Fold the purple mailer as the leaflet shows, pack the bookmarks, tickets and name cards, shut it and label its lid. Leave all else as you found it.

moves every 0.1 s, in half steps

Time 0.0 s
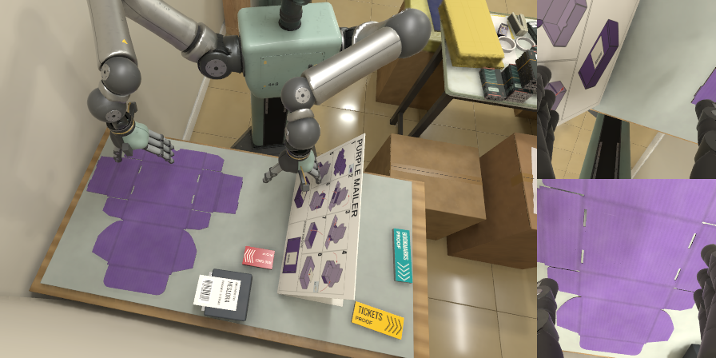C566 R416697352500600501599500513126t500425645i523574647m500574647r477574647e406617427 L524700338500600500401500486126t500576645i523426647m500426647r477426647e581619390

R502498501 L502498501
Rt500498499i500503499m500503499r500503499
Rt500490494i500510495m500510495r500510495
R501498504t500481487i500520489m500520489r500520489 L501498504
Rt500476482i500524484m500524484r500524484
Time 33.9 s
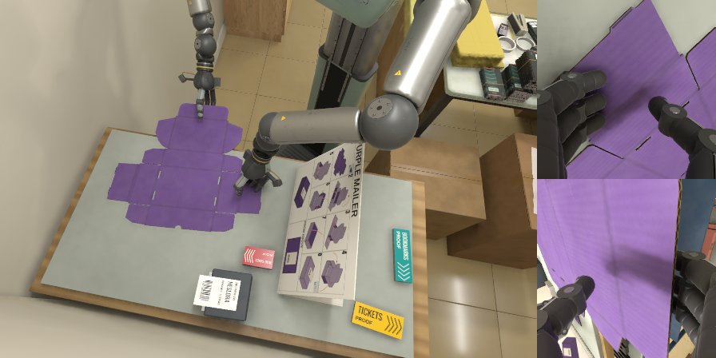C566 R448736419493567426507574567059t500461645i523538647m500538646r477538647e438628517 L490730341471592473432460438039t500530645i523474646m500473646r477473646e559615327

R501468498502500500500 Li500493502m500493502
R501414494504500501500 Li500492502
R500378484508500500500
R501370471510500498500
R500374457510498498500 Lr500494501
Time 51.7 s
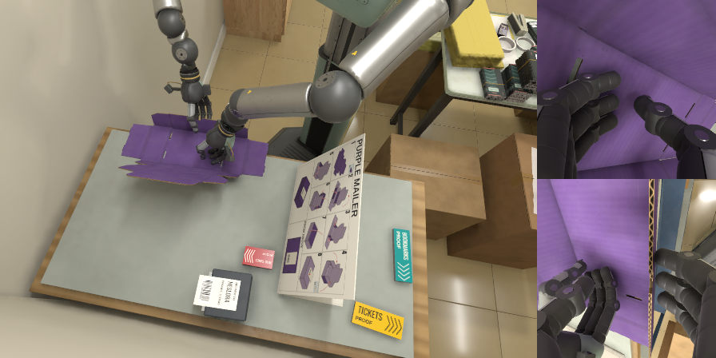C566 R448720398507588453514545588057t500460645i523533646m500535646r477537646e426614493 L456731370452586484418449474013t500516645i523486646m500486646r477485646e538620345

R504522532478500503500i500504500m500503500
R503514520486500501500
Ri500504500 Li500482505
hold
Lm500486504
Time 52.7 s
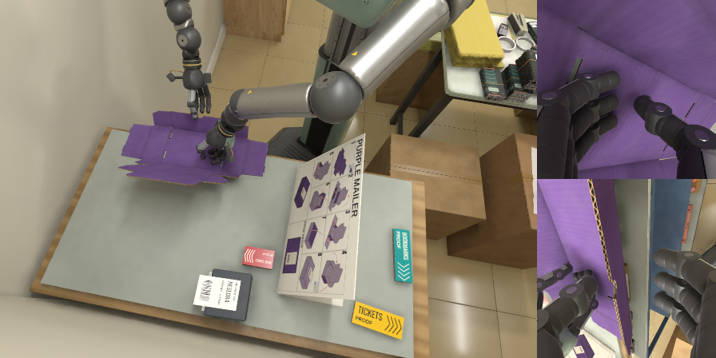C566 R446723411504582442514557581053t500464645i523533646m500534646r477534646e430613510 L456731370452586484418449474013t500516645i523486647m500485647r477485647e538620345

R399466552500508502500t500501500i500499500 Lr500491503
R393468535500506502500t500503500i500498500m500498500r500498500
R402478504507504502500t500500501i500500501m500499500r500499500e495480495
R419492473512502499500i500501500e478490452
R428498435514500499500t500499500i500501500e470506419 Lm500487504
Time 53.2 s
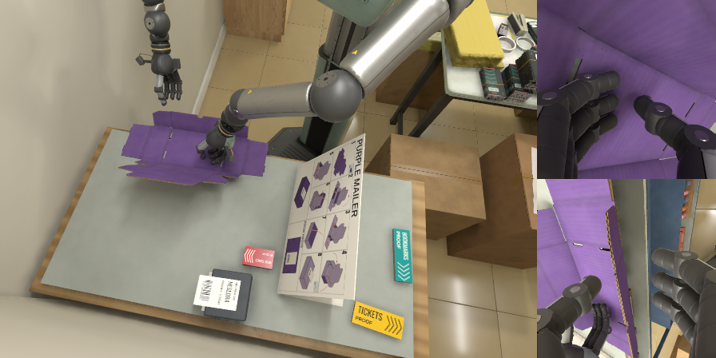C566 R418716419500584446518554583047t500467645i523532647m500532646r477532646e430606514 L456731370452586484418449474013t500516645i523485647m500485647r477485647e538620345

R437502411518498498500e466508387 Lr500491502
R447504392518498498500
R449500377518500500500
R456504373518500500500r500501501
R463506373516498498500
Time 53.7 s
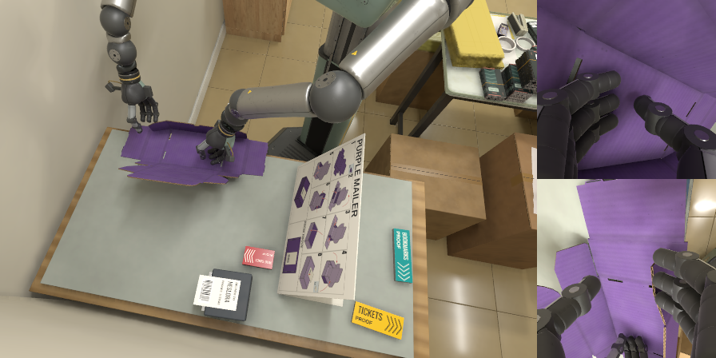C566 R402717391503592461518538591048t500466645i523532647m500532646r477537647e424609478 L456731370452586484418449474013t500516645i523486647m500486647r477486647e538620345

R473508381512500499500r500494500
R481512391508500500500r500487500
R497524412502500501500r500483499 Lm500484504
R510540434r500481499 Li500481505r500489504
R525562459r500479499 Lr500488504
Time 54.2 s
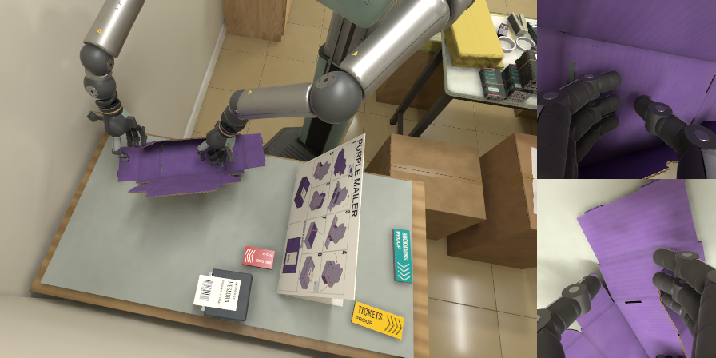C566 R396719368504595469517530594048t500466645i523532647m500532646r477541646e434615443 L457731369452586483418449474012t500516645i523486646m500487647r477487646e538620345

R537572474r500479500 Lm500484503
R535562481r500482501 Li500481505m500484503
Rr500489502
Rr500497503 Lm500485504
Rr500501504 Li500481505r500488503
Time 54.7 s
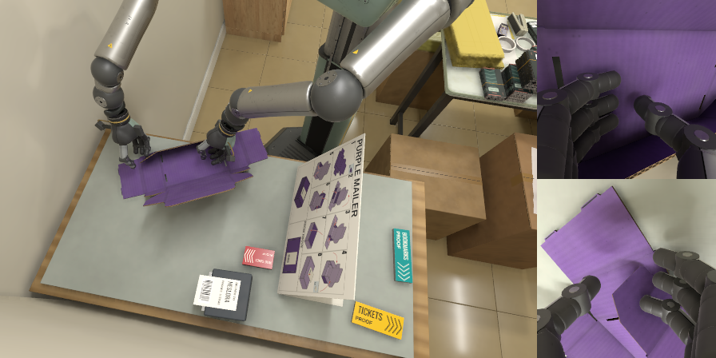C566 R399726366504595468517531594048t500466645i523532647m500532646r477519641e437620440 L457731369452586483418449474013t500516645i523486646m500485646r477486647e538620345

R517522486r500504505
R514514490r500506506
R511504495r500509507
R506500507r500512507
R501498522t500499500i500501500m500501500r500515506 Lm500485505
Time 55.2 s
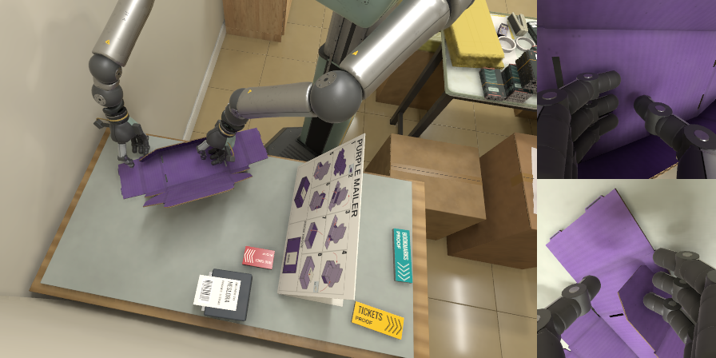C566 R398725367504595468517531593048t500466645i523532647m500532646r477525647e435618443 L457731369453586484418450474014t500516645i523485647m500485646r477486647e538620345

R496494536t500495500i500504500m500505500r500518503 Li500481505m500486505r500488503
R484486551t500494500i500506500m500506500r500515500
R474482568i500505500r500511499 Lr500489503
R474482577498498500500r500500498 Lm500487504
R499476564493484498500r500495497 Lr500490503
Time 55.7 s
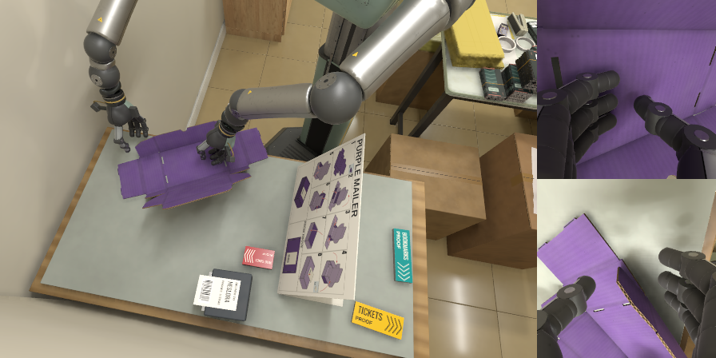C566 R394721382503594467516533593059t500461645i523537647m500537646r477544649e427613460 L457731369452586484418450474014t500516645i523485647m500484647r477484647e538620345

R538468546487468497500r500494498 Li500482504m500488504
R591460535483454496500 Lr500491503
R627456532481448497500 Li500483504
R617464523480450495500r500499500e494478561
R581482513482458494500e499490529 Lm500489504
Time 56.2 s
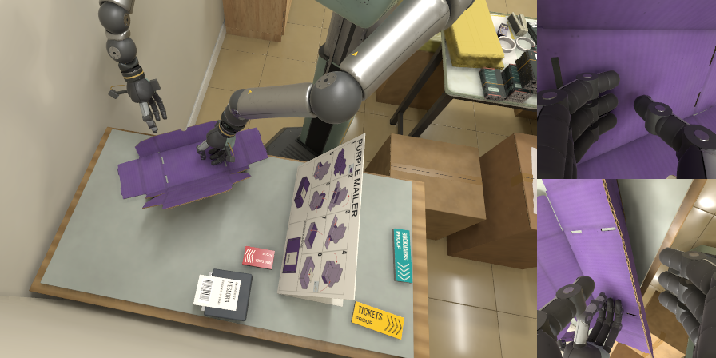C566 R417711392522588457481547586059t500461645i523538647m500538646r477539647e424605483 L457731369452586484418450474014t500516645i523485647m500484647r477484647e538620345

R546512495489474497500e501508496 Lr500491502
R519536479 Li500483504r500492502
R506532482500498498500 Li500484504m500489504
R500512492 Lm500489504
Lm500489504
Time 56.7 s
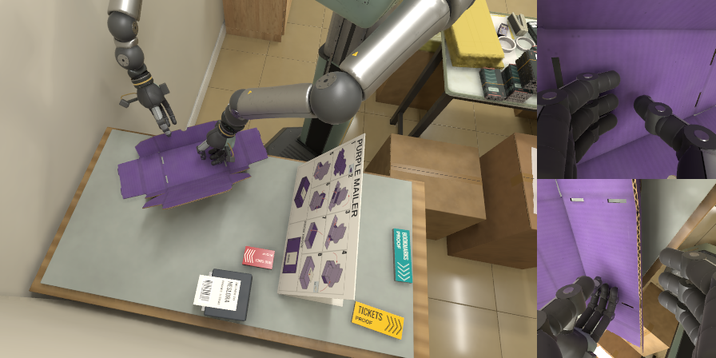C566 R423715389528585455472552581059t500461645i523538647m500538646r477538647e424608480 L457731369452586484417450474014t500516645i523485647m500485647r477485647e538619345

hold
hold
Lr500492502
R501504498t500503500i500497500m500497500r500497500 Lm500490503
R501508498500500502500t500505500i500495500m500495500r500495500 Li500484504r500493502
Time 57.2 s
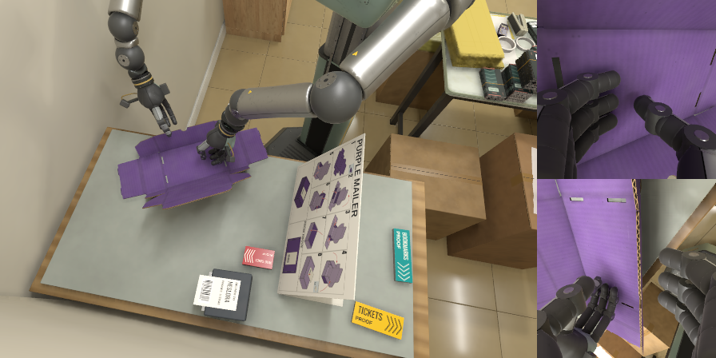C566 R424716389528585455472552581058t500461645i523537647m500537646r477537647e424608480 L457731369452586484417450474013t500516645i523485647m500485647r477485647e538620345

R501512498501502504500r500495500
R501512496501504506500t500505500i500495500m500495500r500495500
R501512496t500505500i500495500m500495500r500495500
R501512496503502503500t500505500i500495500m500495500r500494500
R501512498503502503500t500505500i500495500m500495500r500494500 Lr500493503
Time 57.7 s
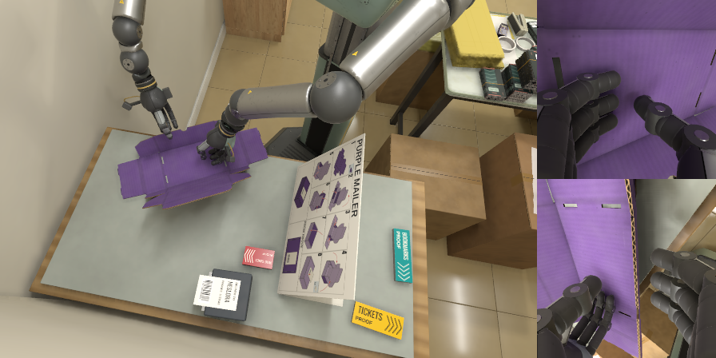C566 R424719388524587456472550582045t500467645i523530647m500530646r477531647e424610479 L457731369452586484417450474013t500516645i523486647m500485647r477485646e538620345

R501512498501502504500t500505500i500495500m500495500r500494500 Lm500490504
R501512498501502506500t500505500i500495500m500495500r500494500
R503512495501502506500t500505500i500495500m500495500r500494500
R501512496501502504500t500505500i500495500m500495500r500494500
R501512498501502504500t500505500i500495500m500496500r500494500
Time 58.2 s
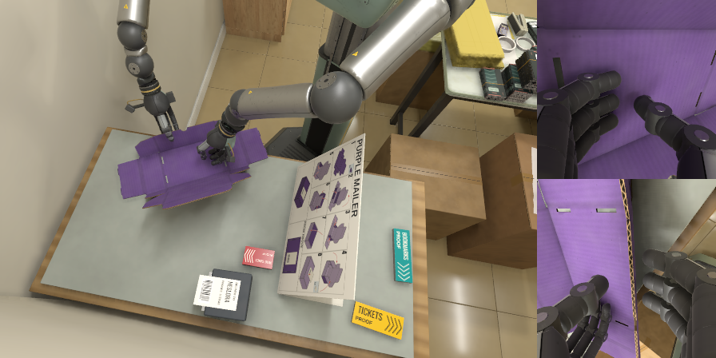C566 R424722388520588457471547583032t500474645i523523647m500523646r477522647e425611477 L457731369452586484417450474013t500516645i523486647m500486647r477486647e538620345

R500512498501504504500t500505500i500495500m500496500r500494500
R501512498503504503500t500505500i500495500m500496500r500494500 Li500483504
R501512496503502503500t500505500i500495500m500496500r500494500
R501514496501502504500t500505500i500495500m500496500r500494500 Lr500492502
R501512498501502504500t500505500i500495500m500496500r500494500
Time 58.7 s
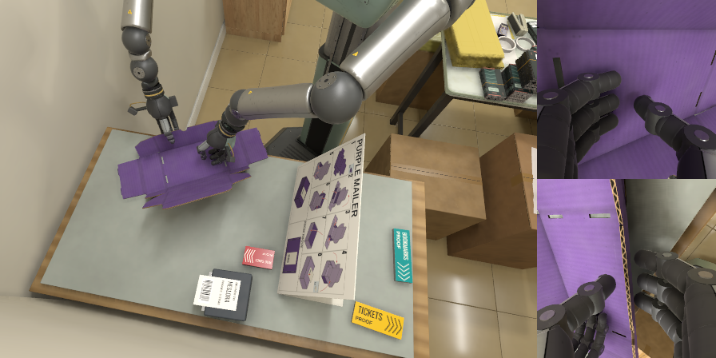C566 R424725387516589458472545585019t500481645i523516647m500518646r477514647e425613475 L457731369452586484417450474013t500516645i523486647m500486647r477486647e538620345

Rt500505500i500495500m500496500r500494499
Rt500505500i500495500m500496500r500494499 Lm500489503
Rt500505500i500495500m500496500r500499500
Rt500505500i500495500m500495500
Rt500505500i500495500m500495500 Li500482504
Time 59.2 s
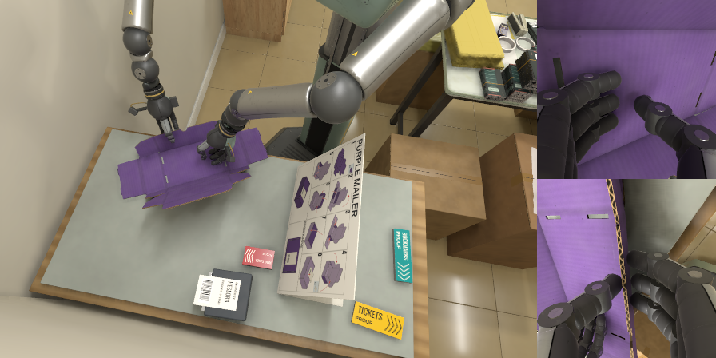C566 R424726387514590458472544585005t500488645i523509647m500511646r477510647e425613475 L457731369452586484417450474013t500516645i523486646m500486646r477486646e538620345

Rt500505500i500495499m500495500
Rt500505500i500500499m500495500
R500500498t500499500m500495500 Lm500489504
Rt500506497i500495498m500497498r500495498
Rt500513493i500490496m500493496r500491496
Rt500520489i500487496m500490495r500488495
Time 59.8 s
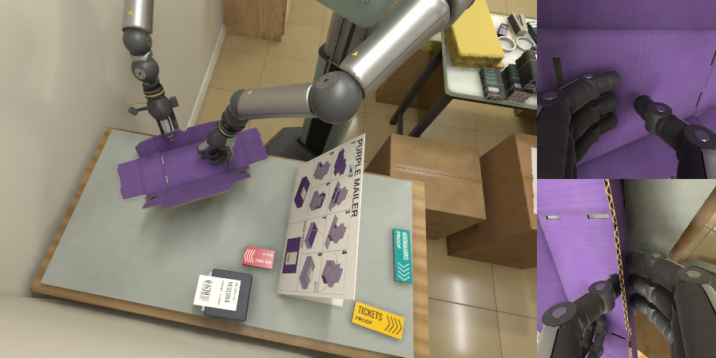C566 R424726387515590458472544585000t500490645i523508646m500508647r477508647e425613475 L457731369452586484417450474013t500516645i523486646m500486646r477486646e538620345

Rm500490495 L503520505
Rr500490496 L501510506
Ri500489495 L501498506m500489504
Rm500491496 L501490506m500490503
R503498505500504500500 L503486505i500487503
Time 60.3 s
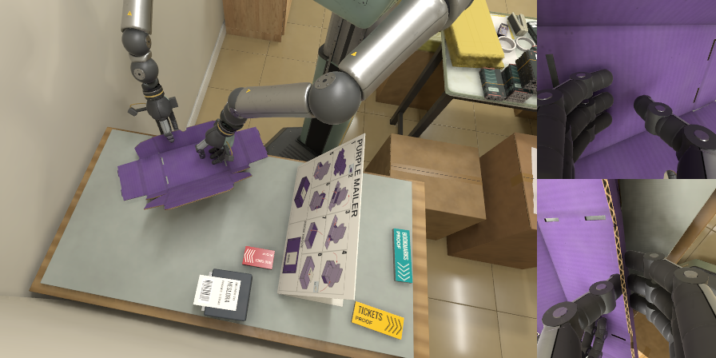C566 R424726387515590458472544585000t500492644i523506646m500507646r477507646e425613475 L456730370452587485417450474021t500516645i523477649m500478650r477479649e538619344

R513496518500512500500 Li500491502m500496500r500504499
R520496530500518500500 Li500496501m500505498r500506498
R521498536500520500500 Li500500501m500509497r500506498
R521500534500522500500 Li500503500m500508497r500504499
R522500532500522500500 L502500500i500505499m500505498
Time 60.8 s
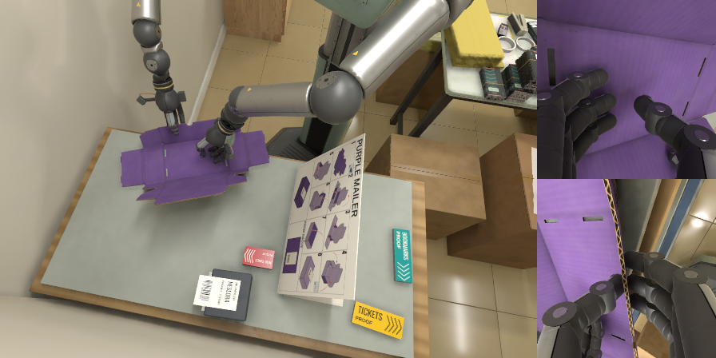C566 R428726395507590456487544589000t500492644i523506646m500507646r477508646e425613484 L457729370452587485417450474015t500516645i523475650m500484647r477485647e538618344

R522498532500522500500 Li500506498m500503499
R522498532500524500500 Li500508497
R524500531500524500500 Li500507498
R524500531500522500500
R524498529500522500500 Li500503499
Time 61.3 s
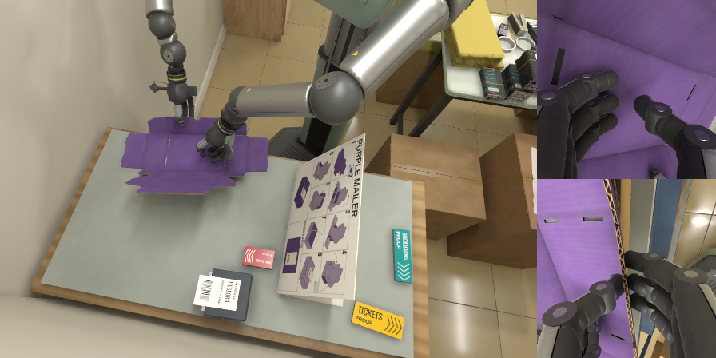C566 R434726403497590456507544589000t500492644i523506646m500507646r477508646e426614494 L456729370452587485417450474013t500516645i523484647m500486646r477485647e538618344

R526498529500522502500e502500516
R522500523500520502500e501500512 L502502500
R513498511e501502504 L502512500
L504520499
L504522501
